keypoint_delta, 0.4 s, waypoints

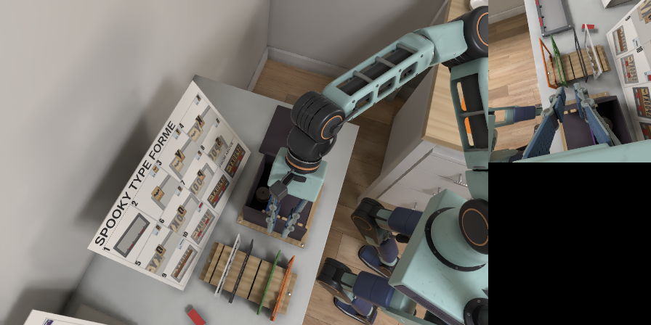R 68 720 167, -17 88 -45, -93 0 36, 20. Base. Camera 892, -1 91 40, 100 1 0

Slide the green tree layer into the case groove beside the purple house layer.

R483517400504499498495499501 B500500500
